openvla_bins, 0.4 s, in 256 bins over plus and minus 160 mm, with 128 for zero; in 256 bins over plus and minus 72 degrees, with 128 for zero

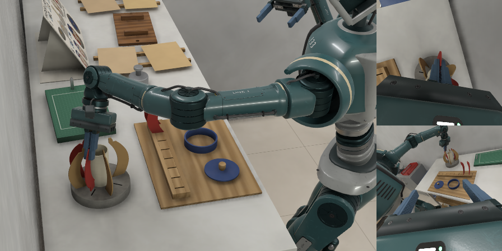R 274 -331 1904, -60 68 -41, -72 -25 65, 110. L -262 78 1604, -14 97 18, -96 -17 20, 3. Base. Camera 1161, 3 -82 -57

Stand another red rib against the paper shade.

128 128 128 128 128 128 255 128 132 133 128 128 128 0 128 128 128
